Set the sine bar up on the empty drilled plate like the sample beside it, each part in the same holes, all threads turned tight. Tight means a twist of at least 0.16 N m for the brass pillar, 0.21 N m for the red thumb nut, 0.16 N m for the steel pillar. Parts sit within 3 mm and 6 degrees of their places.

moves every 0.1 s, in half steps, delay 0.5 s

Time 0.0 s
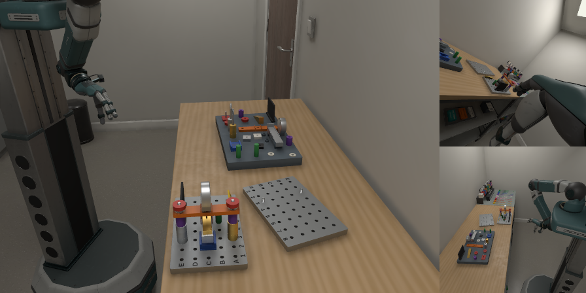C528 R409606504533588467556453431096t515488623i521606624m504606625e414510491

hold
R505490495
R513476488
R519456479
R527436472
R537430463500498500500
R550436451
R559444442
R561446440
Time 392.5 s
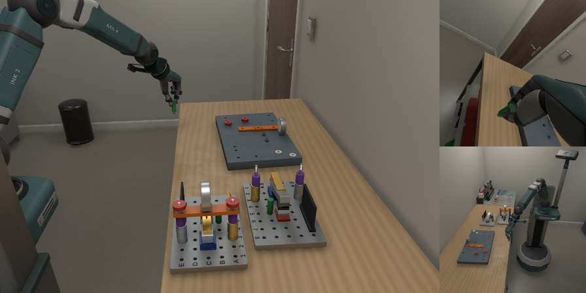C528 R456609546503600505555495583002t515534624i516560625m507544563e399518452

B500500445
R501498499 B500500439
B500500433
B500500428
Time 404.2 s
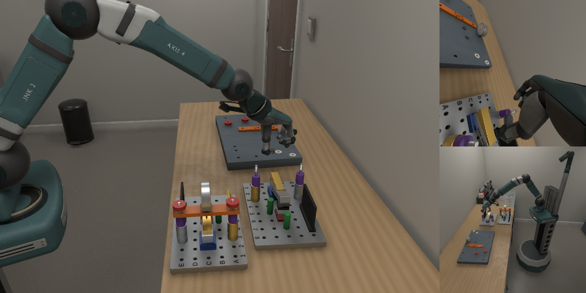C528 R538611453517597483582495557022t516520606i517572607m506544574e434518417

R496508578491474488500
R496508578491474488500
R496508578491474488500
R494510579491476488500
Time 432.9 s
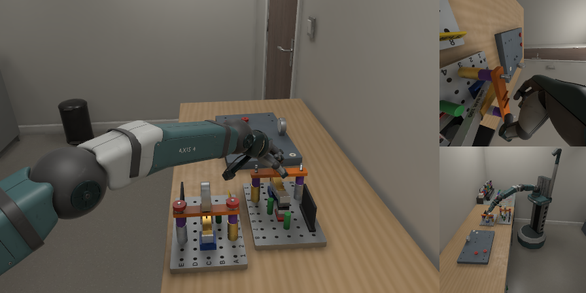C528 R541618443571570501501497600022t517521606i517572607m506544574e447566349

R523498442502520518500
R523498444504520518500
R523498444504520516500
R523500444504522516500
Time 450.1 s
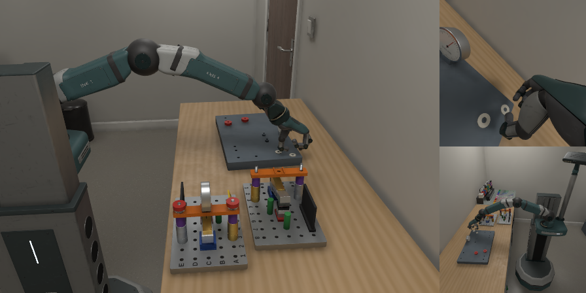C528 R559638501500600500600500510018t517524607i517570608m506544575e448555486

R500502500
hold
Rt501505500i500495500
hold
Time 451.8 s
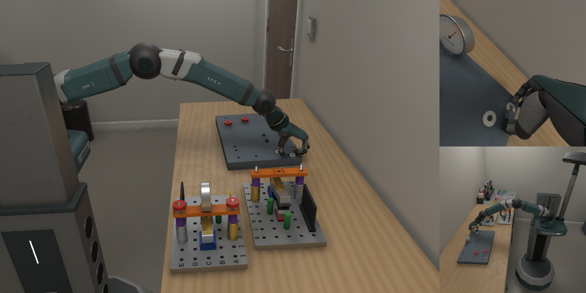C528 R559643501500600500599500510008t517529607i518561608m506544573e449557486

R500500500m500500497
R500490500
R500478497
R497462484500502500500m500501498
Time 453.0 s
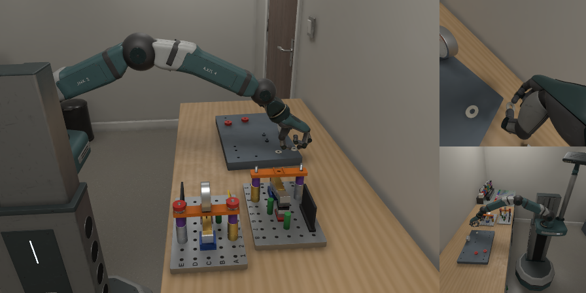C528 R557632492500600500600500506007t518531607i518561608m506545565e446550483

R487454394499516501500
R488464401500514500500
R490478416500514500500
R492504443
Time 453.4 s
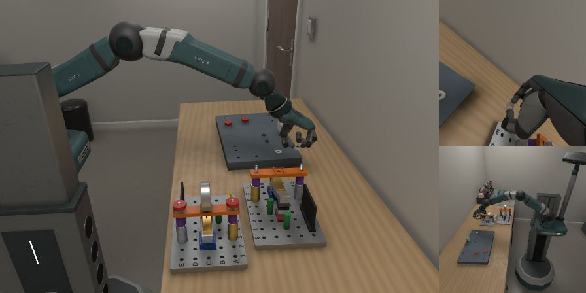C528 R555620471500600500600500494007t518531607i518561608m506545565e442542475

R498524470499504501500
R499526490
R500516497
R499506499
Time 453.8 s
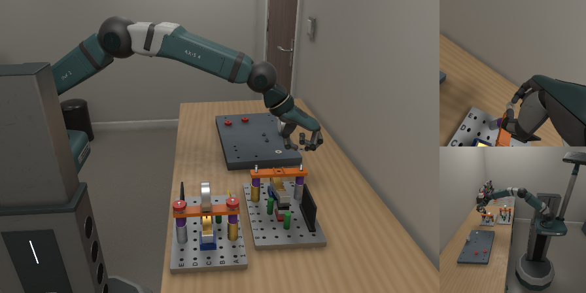C528 R552612451500600500599500483007t518531607i518561608m506545565e438538467

hold
R500500500500500500500
hold
hold
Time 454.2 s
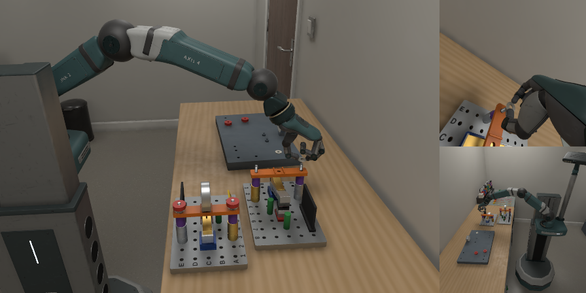C528 R552615445499600500598501480007t518531607i518561608m506545565e439540464

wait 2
R500502500501502499500
R499504501
R499504501501502499500
R501504501503502500500
R501504501503504500500
R501506501
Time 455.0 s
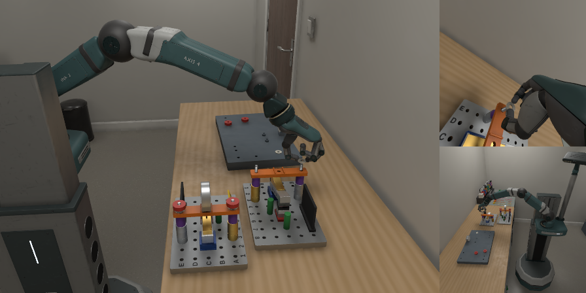C528 R551616445499600500598501480007t518531607i518561608m506545565e439540464

R499508501
R499510501
R500512500
R500512500
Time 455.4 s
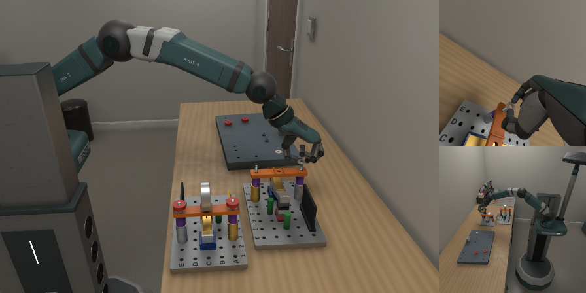C528 R551617445500600501598500479007t518531607i518561608m506545565e439540464

R500512500
R500512500
R500510500
R500510500
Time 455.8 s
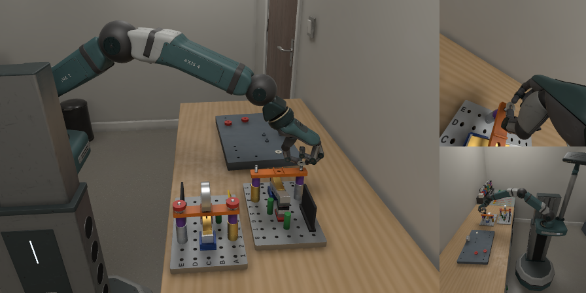C528 R551618446500600502597500477007t518531607i518561608m506545565e439540464

R499510499
R499510499
R500506500
hold
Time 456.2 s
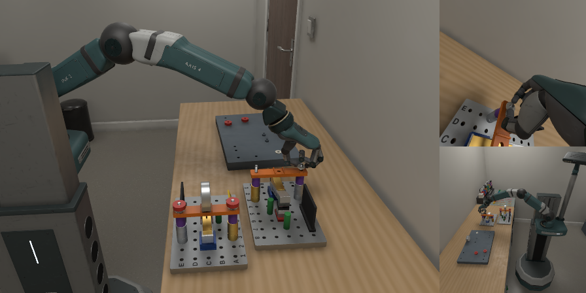C528 R552621446500600502597500477007t518531607i518561608m506545565e440541464

hold
Rt500501499i500497499
Rt501500500i500499500
Rt500498500i500502500
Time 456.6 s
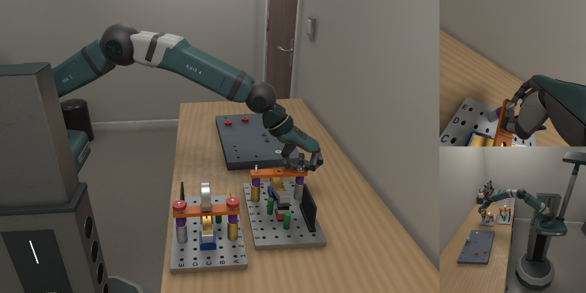C528 R552623446500600502597500477007t518531607i518562608m506545565e440542464

Rt500495500i500505500
Rt499494500i499509500m500499502
Rt499496500i499509500m500499505
Ri499507500m500500506
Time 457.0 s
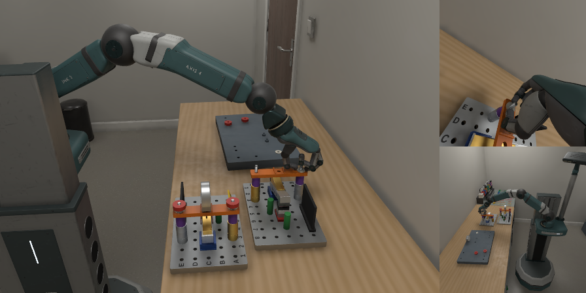C528 R552623446500600502597500477007t518531607i518562608m506545565e440542464

Ri499501500m500500506
R499494501i500498500m500500505
R499484501t499500500
R499478514500498500500
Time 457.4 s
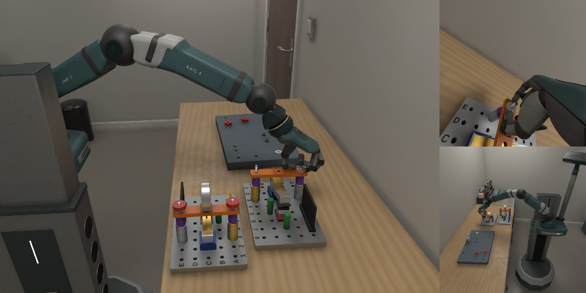C528 R552623446500600502597500477015t518526607i518568608m506544566e440542464

R498480537500494500500
R496490565500490500500
R495500588499486499500
R494510604499482499500
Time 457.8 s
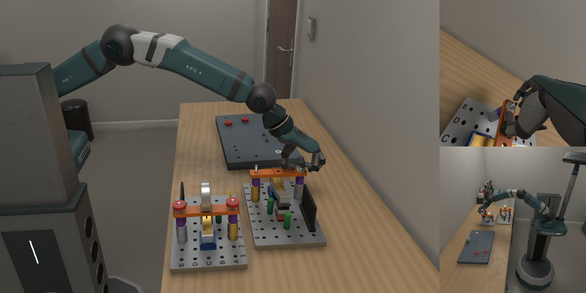C528 R551623446500600502597501477017t517525607i517570608m506544573e440542464

R493518610499480501500
R493522613499480501500
R493522613500482500500
R493524613500482500500
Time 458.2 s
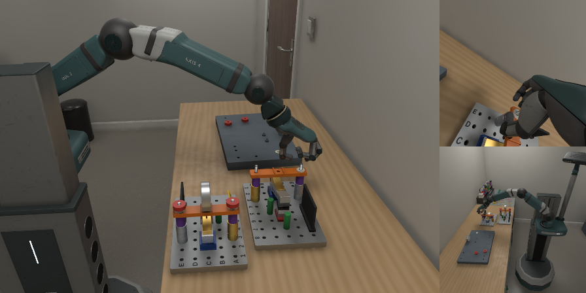C528 R551620455500600502598500483017t517525607i517569608m506544574e439539467

R492528611500480500500
R492532603499482499500
R493536592500484500500
R496538565500490500500
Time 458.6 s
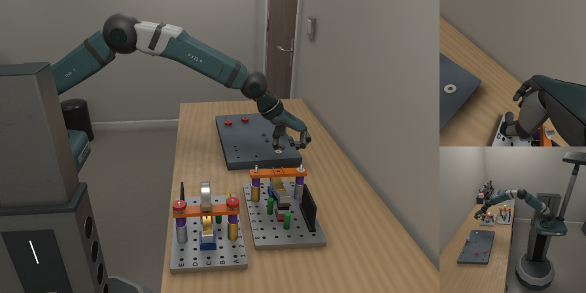C528 R549624478500600501600500497017t517525607i517569608m506544574e439537475

R499540535500494500500
R499536514
R500522506
hold
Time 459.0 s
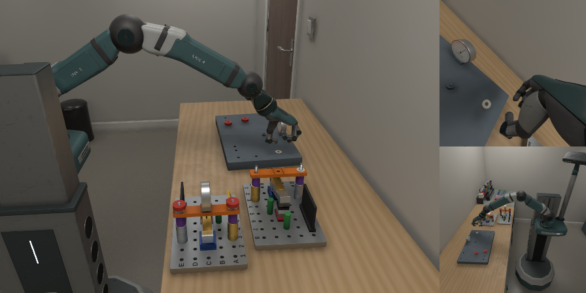C528 R548630500500600500599500510017t517525607i517569608m506544574e440539484

R499502501
hold
R500500500
hold
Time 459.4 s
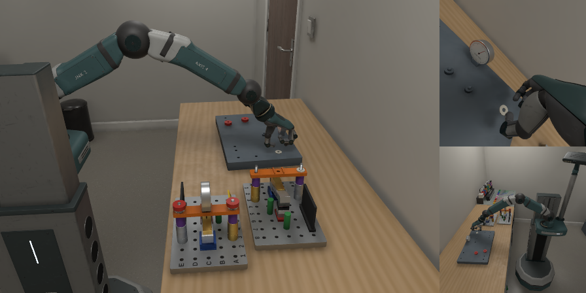C528 R548637506500600500599500514017t517525607i517569608m506544574e442543488

hold
R500506500
R500514500
R500518500
R500516500
R500516500
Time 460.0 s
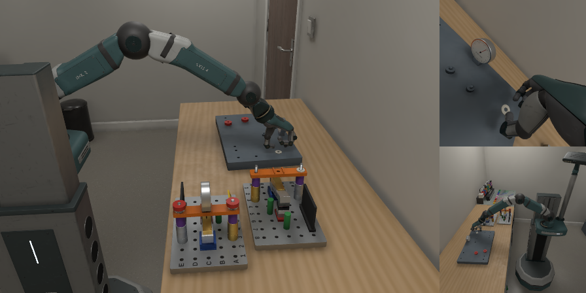C528 R548638507500600500599500514017t517525607i517569608m506544574e442544488

R500514500
R500508500
hold
hold
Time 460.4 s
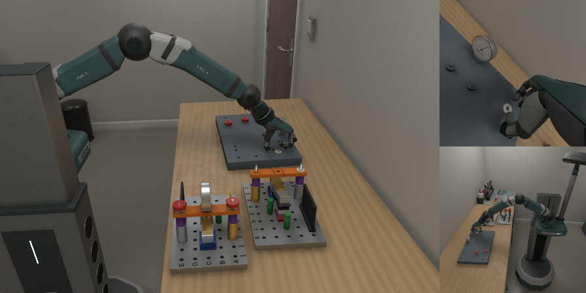C528 R548640507500600500599500514017t517525607i517569608m506544574e443545488

hold
Rt501504500i500495501
hold
Ri501495500
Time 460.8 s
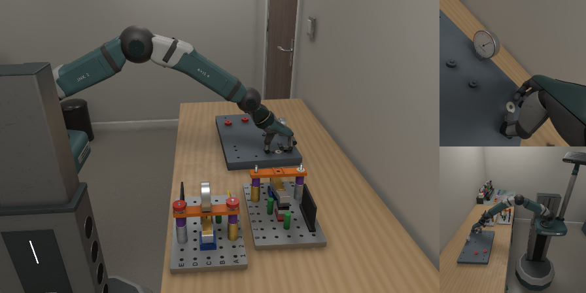C528 R548643507500600500599500514017t517525607i517569607m506544574e444547488

Rt501502500i501495500
Rt500502500i500495500
Rt500502500i500495500
Rt500503500i501495500
Rt500501499i500499499
Rt500503498i500497498m500500497
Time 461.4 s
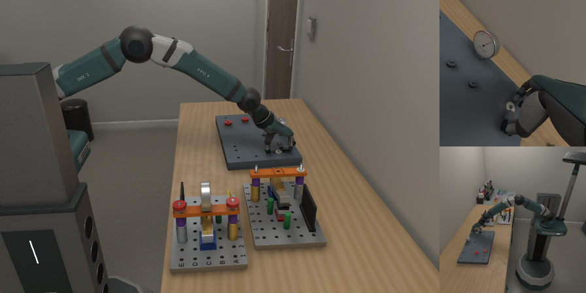C528 R548643507500600500599500514011t517528607i518564608m506544574e444547488

hold
Rt500504498i501495498m500500497
Rm500500497
hold
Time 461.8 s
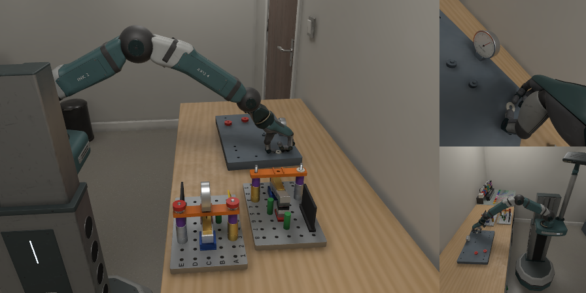C528 R548643507500600500599500514008t518529607i518560608m506544574e444547488

Rm500500497
hold
R500500500m500500497
R500490500
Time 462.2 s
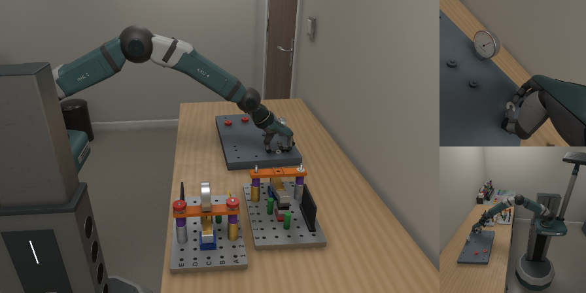C528 R548643507500600500599500514007t518530607i518561608m506544571e444547488

R500478497
R494464484500502500500m500501498
R485458465500506500500
R477452443500510500500
R468450424500512500500
R463450413500514500500
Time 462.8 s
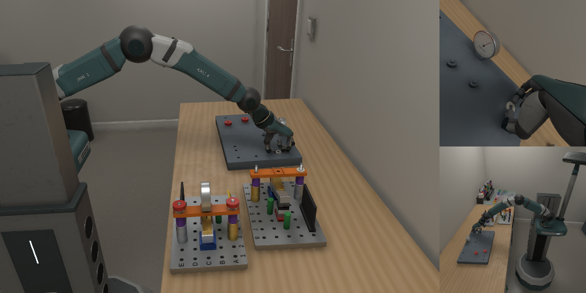C528 R548642507500600500599500514007t518530607i518561608m506544566e443546488

R462454406499514501500
R461456401499516501500
R459456400500516500500
R459456400500518500500
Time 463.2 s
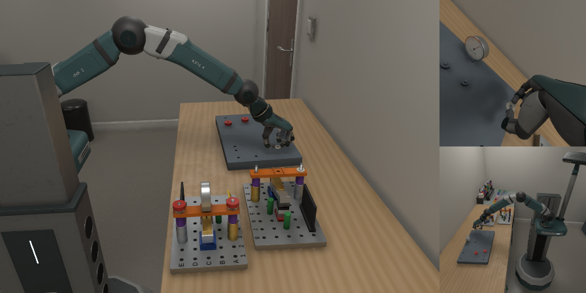C528 R545634500500600500599500510007t518530607i518561608m506545564e439539485

R461458401500518503500
R461460401500518503500
R461464401499518501500
R462472406500516500500
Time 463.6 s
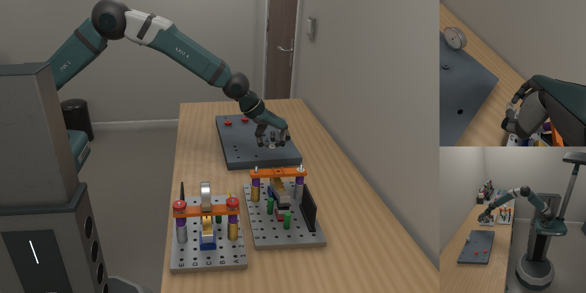C528 R537624481500600500600500500007t518530607i518561608m506545564e431528478

R468486419499514501500
R479510446499510501500
R489528472
R496526490
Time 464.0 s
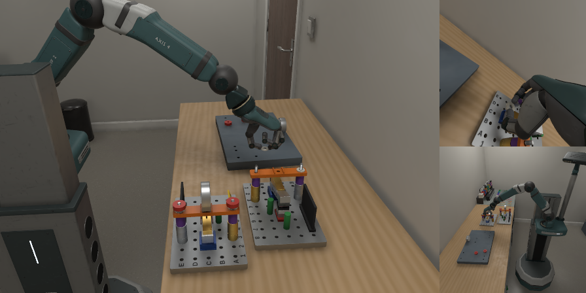C528 R529615461500600500599500487007t518530607i518561608m506545564e422520471

R499514496
R500506497
hold
hold
